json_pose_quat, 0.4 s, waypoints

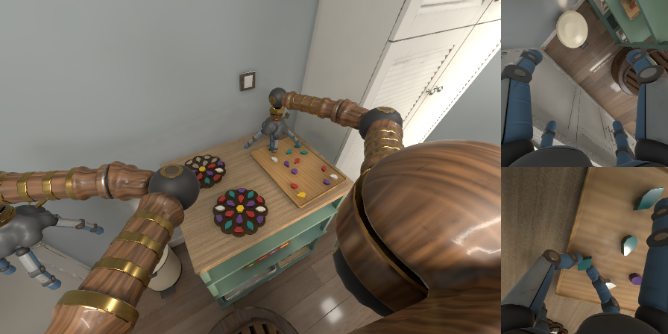R 719 -570 28, 0 0 -100, -89 45 0, 19, tips 0 -19 179, 143 0 160, 0 19 178, -144 0 160. L 604 328 119, 0 0 -100, 0 -100 0, 195, tips 0 110 179, 110 0 179, 0 -110 179, -110 0 179. Base. Head -32 46. Camera 106 -47 709, 59 -37 -72, -53 -85 0
{"right": {"position": [0.719, -0.570, 0.028], "rotation": [0.000, -0.526, 0.851, 0.002], "gripper": 0.019, "thumb": [0.000, -0.019, 0.179], "index": [0.143, 0.000, 0.160], "middle": [0.000, 0.019, 0.178], "ring": [-0.144, 0.000, 0.160]}, "left": {"position": [0.604, 0.328, 0.119], "rotation": [0.001, -1.000, 0.000, 0.001], "gripper": 0.195, "thumb": [0.000, 0.110, 0.179], "index": [0.110, 0.000, 0.179], "middle": [0.000, -0.110, 0.179], "ring": [-0.110, 0.000, 0.179]}, "base": [0.000, 0.000, 0.000], "head": [-0.557, 0.802]}

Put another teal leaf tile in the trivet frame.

{"right": {"position": [0.721, -0.556, 0.057], "rotation": [0.000, -0.537, 0.844, 0.003], "gripper": 0.016, "thumb": [0.000, -0.018, 0.178], "index": [0.141, 0.000, 0.162], "middle": [0.000, 0.017, 0.177], "ring": [-0.140, 0.000, 0.163]}, "left": {"position": [0.604, 0.328, 0.120]}}
